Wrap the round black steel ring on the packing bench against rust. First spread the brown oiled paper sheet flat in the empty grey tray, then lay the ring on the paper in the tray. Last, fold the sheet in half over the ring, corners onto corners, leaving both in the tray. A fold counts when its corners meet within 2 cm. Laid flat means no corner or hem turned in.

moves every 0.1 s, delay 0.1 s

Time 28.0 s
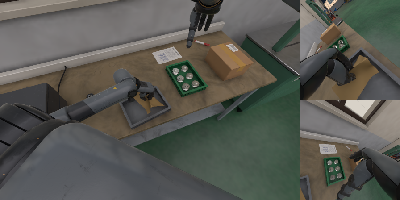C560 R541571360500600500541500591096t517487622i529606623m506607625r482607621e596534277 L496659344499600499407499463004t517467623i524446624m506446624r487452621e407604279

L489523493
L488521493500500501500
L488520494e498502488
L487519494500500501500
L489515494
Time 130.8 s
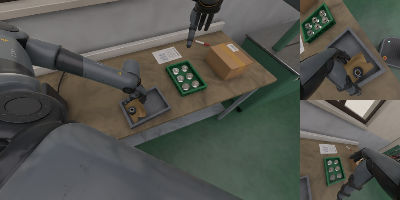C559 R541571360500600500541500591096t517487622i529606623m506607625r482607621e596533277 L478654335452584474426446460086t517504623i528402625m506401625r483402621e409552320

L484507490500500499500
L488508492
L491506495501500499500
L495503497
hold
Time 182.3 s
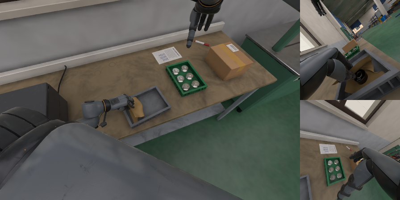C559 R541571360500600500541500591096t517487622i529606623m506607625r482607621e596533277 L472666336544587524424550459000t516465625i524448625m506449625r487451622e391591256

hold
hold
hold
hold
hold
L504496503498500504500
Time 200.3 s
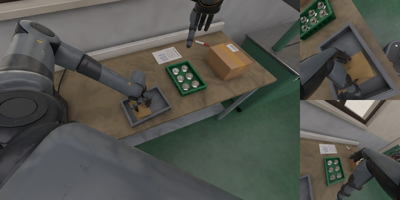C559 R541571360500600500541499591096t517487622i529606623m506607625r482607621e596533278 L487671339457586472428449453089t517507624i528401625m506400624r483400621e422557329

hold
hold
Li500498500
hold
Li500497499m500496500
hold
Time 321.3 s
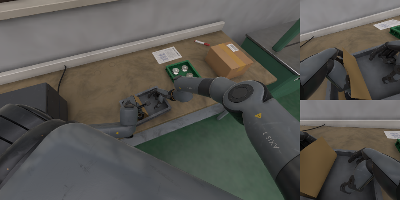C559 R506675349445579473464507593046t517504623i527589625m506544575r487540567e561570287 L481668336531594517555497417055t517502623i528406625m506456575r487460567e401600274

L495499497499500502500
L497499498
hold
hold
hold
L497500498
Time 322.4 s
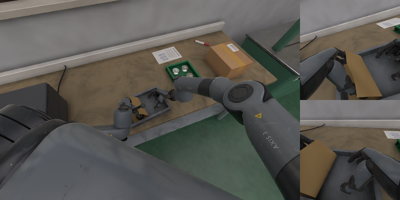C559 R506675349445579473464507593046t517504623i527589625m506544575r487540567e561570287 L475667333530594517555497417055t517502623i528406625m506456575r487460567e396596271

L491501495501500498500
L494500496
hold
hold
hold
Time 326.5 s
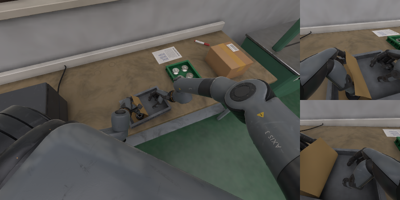C559 R505675347444579473467509594024t517518623i526574625m506544575r487540567e562569287 L480666335545586525555495416061t517506623i528401625m506456575r487460567e397599261

hold
hold
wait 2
L504500502
L508500504e505505507
L511501505e507507509
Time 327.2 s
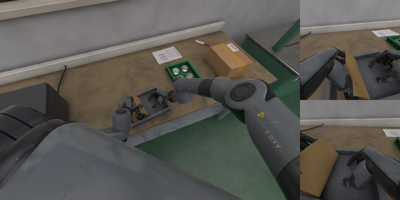C559 R505675347444579473467509594024t517518623i526574625m506544575r487540567e562569287 L481666336545586525555495416061t517506623i528401625m506456575r487460567e398600261

L511502506
L512503506
L512504505500500499500
L509507505
L508509505501500498500
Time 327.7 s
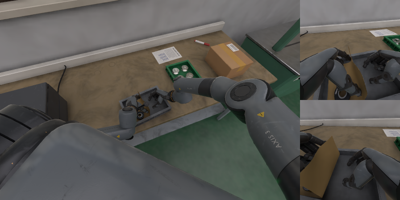C559 R505675347444579473467509594024t517518623i526574625m506544575r487540567e562569287 L487668339546585525555495416061t517506623i528401625m506456575r487460567e403604265

L507512503
L505513502500500498500
L503513502501500498500
L502513501e504502501
L501511500500500499500e502501502
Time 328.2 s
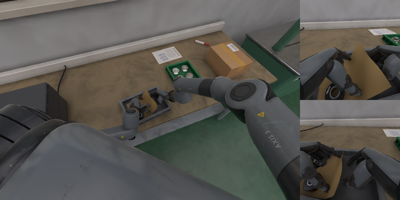C559 R505675347444579473467509594024t517518623i526574625m506544575r487540567e562569287 L490675341548584526555494417061t517506623i528401625m506456575r487460567e407607265

L499508500500500499500
L499504500
L500501500
hold
hold
hold
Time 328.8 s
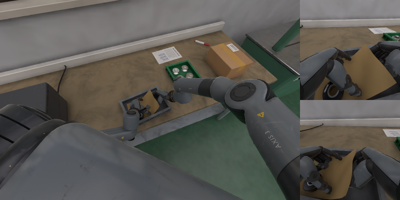C559 R505675347444579473467509594024t517518623i526574625m506544575r487540567e562569287 L490678341549583526555494416061t517506623i528401625m506456575r487460567e408608266

L500502500
R500500499 L500503500
L500503500
L500503500
R499500500 L500503500
R498500499
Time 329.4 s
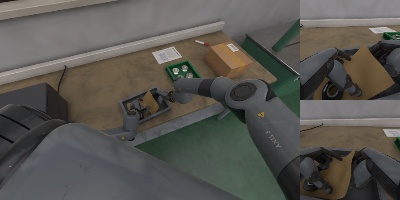C559 R505675347444579473467509594024t517518623i526574625m506544575r487540567e562569287 L490679341549583526555494417061t517506623i528401625m506456575r487460567e408608265

R496500498
R495499497500500501500 Lt499500500
R495499497499500502500
R495499497
R494499497499500501500 Li500499500
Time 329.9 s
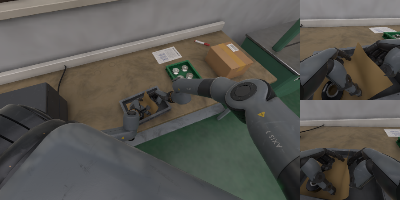C559 R503675346443578473467509594024t517518623i526574625m506544575r487540567e562569287 L490679341549583526555494417061t517506623i528401625m506456575r487460567e408608265

R494499497499500502500
R494499497
R495499497499500501500
R495500497499500502500 Lt498500500
R496501498
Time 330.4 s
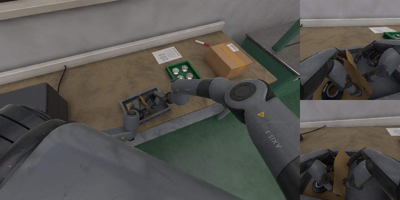C559 R500674344441576472467509594024t517518623i526574625m506544575r487540567e562569287 L490679341549583526555494417061t517506624i528401625m506456575r487460567e408608265

R497501498 Li500501500
R497501499500500501500
R498501499
Li500500501
hold
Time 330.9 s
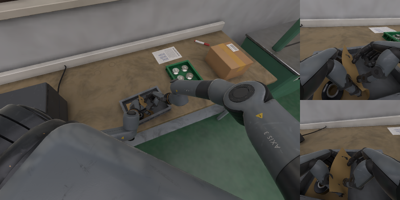C559 R498675344440574471467509594024t516518623i526574625m506544575r487540567e561570287 L490679341549583526555494417061t517507624i528401625m506456575r487460567e408608265

Rt501500500
hold
Lt500496501i500501500r500500499
Rt501500500 Lt501492502i500505501m500500497r500500497
Lt501490502i500507502
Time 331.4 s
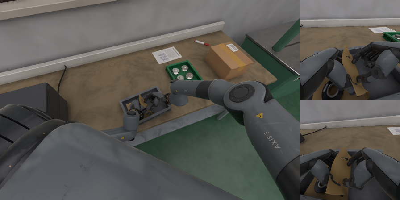C559 R498675343440574471467509594024t516519623i526574625m506544575r487540567e561570287 L490679341549583526555494417061t516506624i528401626m506456575r487460566e408608265

Lm500500497r500500497
Lt500492501m500500497r500500497
Rt501500501 Lt500491501i500506501m500500497r500500497
Li500505501m500500497r500500497
Lt500492501m500500497r500500497
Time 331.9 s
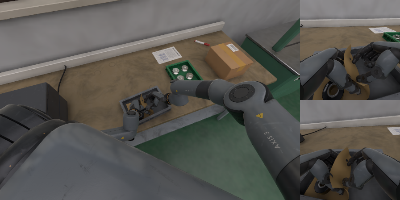C559 R498675344440574472467509594024t518519624i526574625m506544575r487540567e562570287 L490679341549583526555494416055t517503624i528406627m506456569r487460561e408608266

Rt500499500 Lt500493501i500502500m500500497
R498502499t499499500 Lt500494501i500501500m500500497r500499498
R497503499 Lm500500497
R497504498 Lt500495501r500499499
R497505498 Lm500499498r500499499
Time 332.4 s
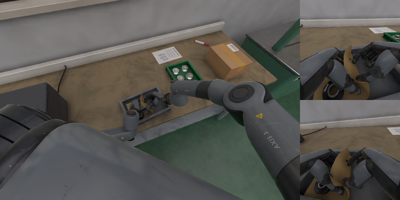C559 R498675344439574472467509594023t517519624i526574625m506544575r487540567e561570287 L490679341549583526555494417054t517502624i528407627m506456565r487459558e408608266

R497505498 Lr500499499
R497505498 Lr500499499
Rt499499499i500501501 Lt500494501r500499499
R497505497
Rt498499499
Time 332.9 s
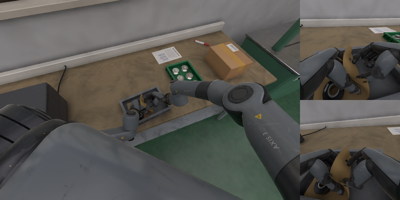C559 R498675344439574472467509594024t518518624i526573625m506544575r487540567e561571287 L490679341550583526555494417054t517502625i528408627m506455563r486457556e408608266

hold
Rt498499500i500502500
hold
R497505498499499499500 L501501501t500499500i500497499m500501504r500501503
Rt498499501i500502501 L500499500t500505499i501492498m500501508r500500506
L499498499t500508498i501490497m500499508r500502509
Ri500503501 L498496499t500508498i501489497m500500506
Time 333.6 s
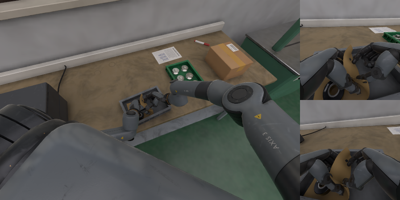C559 R497675344439574472467509594024t517518623i526573625m506544575r487540567e561571287 L490679341549583526555493417055t516503624i528407627m506456567r487458559e408608265

L497494499i501490497m500500505r500501504
Rt499499500 L496493498i501492498
L494493497500500501500
Rt500499500 L493493497i500497499
Rt500499500 L492494496500500501500i500500501
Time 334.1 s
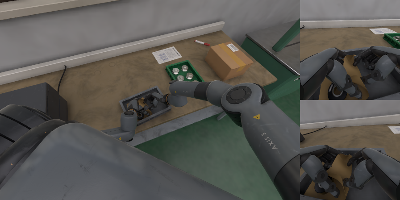C559 R497676343440574471467509594024t516519624i526574625m506544575r487540567e560571287 L488676339549583526555494416069t516510622i529395624m506456575r487459566e405606264

Rt501500500 L493494496500500501500i500503501
Ri500499499 L496497498i500503501
Li500502501
hold
R500500500i500499500
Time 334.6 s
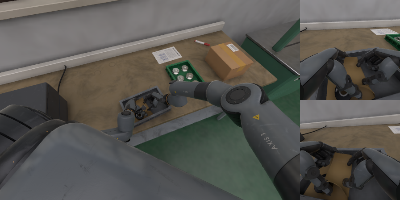C559 R497676343440574471467509594025t516518624i526575625m506544575r487540567e560572287 L485673338548584526555495417068t516511622i529396624m506456575r487459566e403604263

hold
hold
L497498498
R500501500 L493496496499500501500e493493501
L490494494
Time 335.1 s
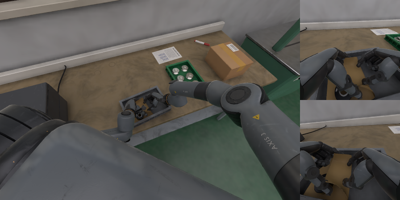C559 R497676343440574471467509594024t516518624i526574625m506544575r487540567e560572287 L485673337548584526555495417067t516511622i529397625m506456575r487459566e403604262

R500502499 L489492493499500501500
R500501499 L487492493499500502500
L487491493
L488491494499500502500
L491492495499500502500
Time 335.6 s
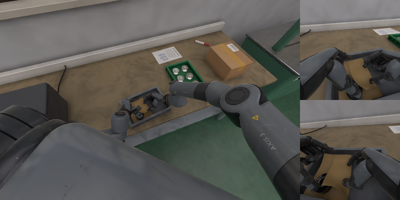C559 R497677343440574471467509594024t516518624i526574625m506544575r487540567e560572286 L478669334546585524555495417067t516511622i529397625m506456575r487459566e397598260

L495496497
hold
hold
hold
hold
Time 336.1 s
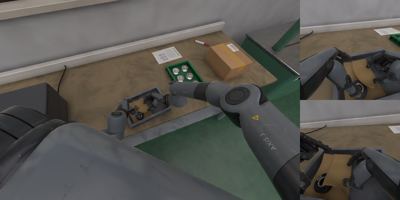C559 R497677343440574471467509594024t516518624i526574625m506544575r487540567e560572286 L476667333544586524555495417067t516511622i529397625m506456575r487459566e395596260

hold
L501497502
R500501500 L502494505
L504493508
L506494509e502502510
L508496509
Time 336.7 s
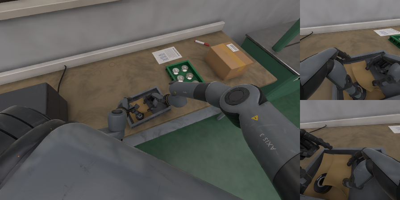C559 R497677343440574471467509594024t516518624i526574625m506544575r487540567e560572286 L476665335544586524555495417067t516511622i529397625m506456575r487459566e395596261

L508498509500500501500
L509500509
L510501508
L510503507
L510504506
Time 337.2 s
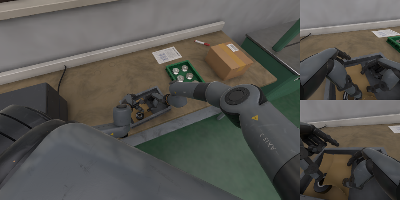C559 R497677343440574471467509594024t516518624i526574625m506544575r487540567e560572286 L481664339544587524555495417067t516511622i529397625m506456575r487459566e399600265

L509507505
L508509504
L507511502
L506511502
L504511500e504503503
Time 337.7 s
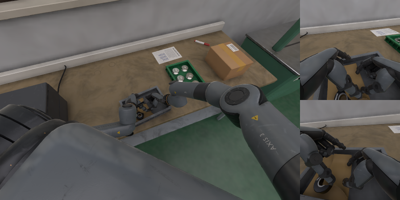C559 R497677343440574471467509594024t516518624i526574625m506544575r487540567e560572286 L486669342544587524555495417067t516511622i529397625m506456575r487459566e404604267

L503512499
L503512497
L504511495
L504510494
L504510494
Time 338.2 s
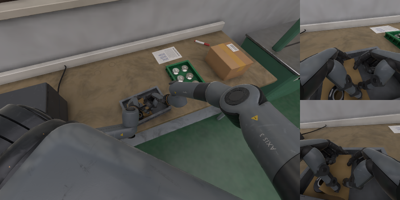C559 R497677343440574471467509594024t517518624i526574625m506544575r487540567e560572286 L488675341544587524555495417067t516511622i529397625m506456575r487459566e407607267

L502509495
L501507497i500504501
Rt500501500i500501500 L501504498i500505502
Li499506502
Rt500502499 Li499507502
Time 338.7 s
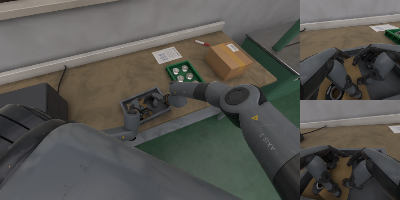C559 R497677343440574471467510594025t517517624i526573625m506544575r487540567e560572286 L489678340544587524555496417069t516511622i529394623m506456575r487459566e408608266

hold
Li499507502
Rt500501500
hold
hold
Ri500502501
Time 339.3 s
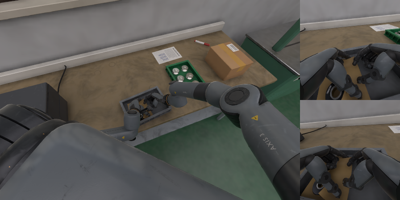C559 R497677343440574471467509594023t517519623i526573625m506544575r487540567e560572286 L489678340544587524555496417067t516511622i529398625m506456575r487459566e408608266

Rt500501501
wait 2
Ri500503500
Rt501500500
Rt500499500 L500499501i500505501
L499497502i499506501
L499494502i499506501
L498491502i500504501
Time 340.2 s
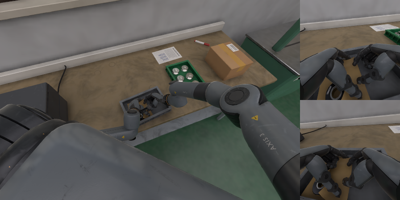C559 R497677343440574471467509594023t517519624i526574625m506544575r487540567e560572286 L489678340544587524555495417065t516511622i528401625m506456575r487459566e408608267

Rt500499499 L498488501
Ri500502500 L498487500e493495503
L499487499i500499500
Rt499500500i500499500 L500488499i501494499
L500493500i501493499
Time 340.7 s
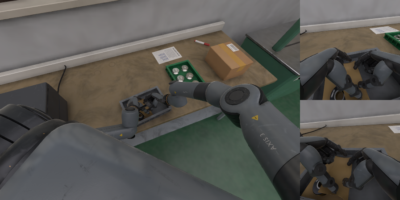C559 R497677343440574471467509594025t517518623i526576625m506544575r487540567e560572286 L488672340544587524555495417064t516511622i528404626m506456575r487459566e405606267

L500498500
hold
hold
L497491498
L493481496500500501500
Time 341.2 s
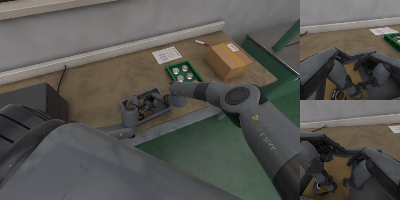C559 R497677343440574471467509594024t517518623i526574625m506544575r487540567e560572286 L488669340544587524555495417066t516511622i528399625m506456575r487459566e405605267

L488478493499500502500
L482480490499500503500e482483496
L476486487499500503500e479478494
L473491486499500502500
Rt500500501 L473496486499500502500
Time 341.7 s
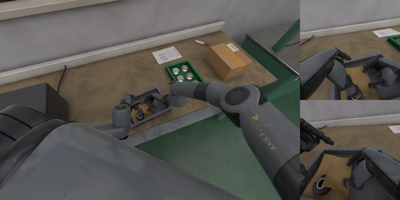C559 R497677343440574471467509594024t517518623i526574625m506544575r487540567e560572286 L478660335540589522555496417066t516511622i528399625m506456575r487459566e396597265

L474500485499500503500
R500499500 L473504485499500503500
R500497500 L474507485499500502500
R500495500 L478508488499500502500e490482493
R500493500 L483507492e493487497
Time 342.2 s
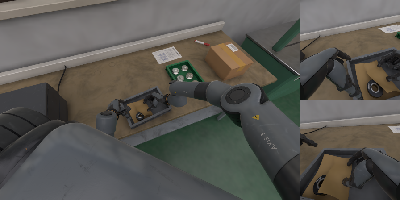C559 R497676343440574471467510594024t517518624i526574625m506544575r487540567e560572287 L463661327536591520555497416066t516511622i528399625m506456575r487459566e387585257

R501492501 L491504496
R502492501t500500499
R502490501
R503489501500500499500
R505488502
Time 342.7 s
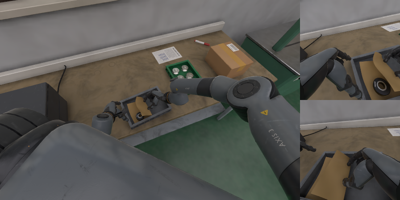C559 R498671343440575471467509594024t517518623i526574625m506544575r487540567e562567288 L460662325536591520555497417066t516511622i528399625m506456575r487459566e385581256

R507487503501500499500
R509487504501500499500
R511488506501500498500
R512491506
R511494506501500498500
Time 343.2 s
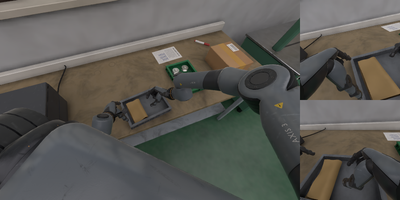C559 R502665346442577473467509594024t517518623i526574625m506544575r487540567e566559289 L460662325536591520555497417066t516511622i528399625m506456575r487459566e385581256

R506497504
R502499501
hold
hold
L494502503501500498500
L487505508502500495500
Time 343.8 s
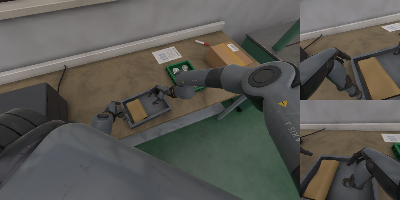C559 R505664347443578473467508594024t517518623i526574625m506544575r487540567e566557289 L460662325536591520555497416066t516511622i528399625m506456575r487459566e385581256

L482507511504500493500
L480507512505500492500e499494486
L480507513504500492500e503501478
L481507512504500492500e507508473
L484506510504500493500e508510475
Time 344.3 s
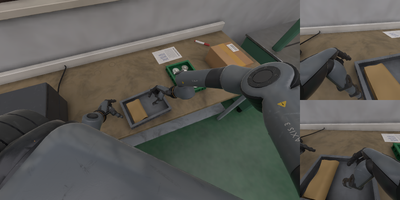C559 R505664347443578473467509594024t517518623i526574625m506544575r487540567e566558289 L450666332548584526554495416066t516511622i528399625m506456575r487459566e385579250

L488504507503500495500e508509482
L493502504e505505490
hold
hold
hold
L499500502496500498500e497496506
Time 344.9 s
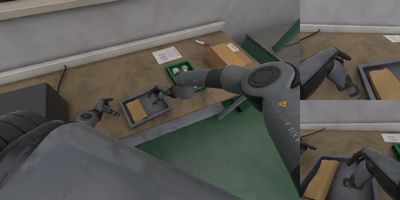C559 R505664347443578473467509594024t517518623i526574625m506544575r487540567e566558289 L446667335553580529554495416066t516511622i528399625m506456575r487459566e387582242

L497499506491500496500e492490515
L495498509488500495500
L495498510487500494500
L495498510486500494500
L495498510486500494500
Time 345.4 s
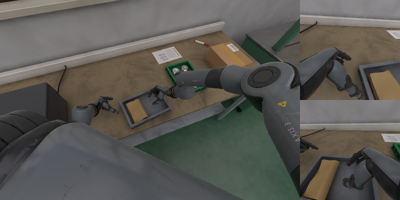C559 R505664347443578473467508594024t517518623i526574625m506544575r487540567e566558289 L444667338559579516553477418066t516511622i528399625m506456575r487459566e383575253

L495498510486500494500
L495498510486501494500
L495498510486501494500
L494498509487500495500
L495498508489500496500
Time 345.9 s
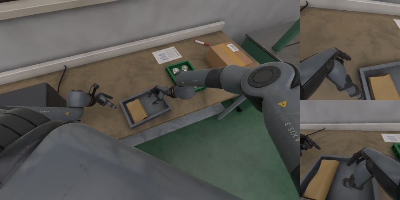C559 R505664347443578473467508594024t517518623i526574625m506544575r487540567e566558290 L443666343569572496548450428066t516511622i528399625m506456575r487459566e381557276

L495498506492500497500
L496498503496500499500
L498499500
hold
hold
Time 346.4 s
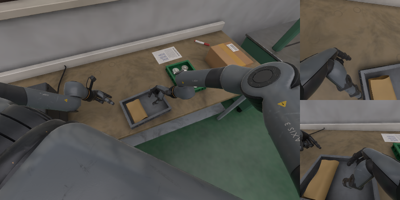C559 R505664347443578473467509594024t517518623i526574625m506544575r487540567e566558289 L441665345573568488545440434066t516511622i528399625m506456575r487459566e384549287

R504493500t500497500i500502500 L500493496502501502500
R508485500500500499500t500492500i501508500 L499485493505501504500t501502499i501495498
R512478500t500487500i501513500 L497480489507501506500
R513475499501500499500t500484500i501516500 L497477487508501507500
R513474499501500498500t500482500i502517500 L498476486509501507500t500501500
